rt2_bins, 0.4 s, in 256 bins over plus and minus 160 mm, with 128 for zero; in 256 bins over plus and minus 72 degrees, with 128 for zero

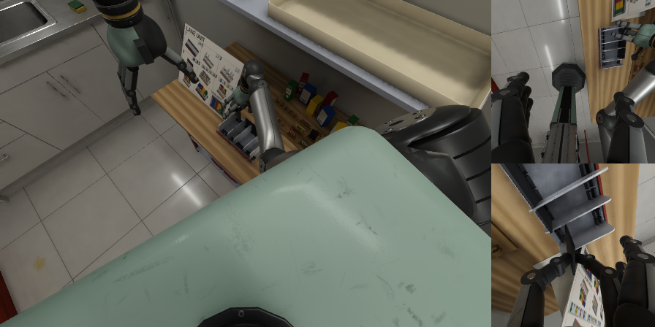R 626 -305 131, 22 18 -96, 9 98 20, 0, tips 0 -10 143, 23 78 145, 0 6 146, -23 78 146. L 484 -39 503, 0 0 -100, 0 -100 0, 126, tips 0 76 145, 23 -74 147, 0 -74 147, -23 -74 147. Base. Head -31 66. Camera 106 -32 820, 35 -21 -91, -52 -86 0

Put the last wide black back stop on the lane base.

0 130 121 117 128 128 153 255 128 128 128 128 128 128 128 128 128 128 128 128 128 128 128 128 128 128 0 128 128 128 128 128 128 128 128 128 128 128 128 128 128 128 128 128
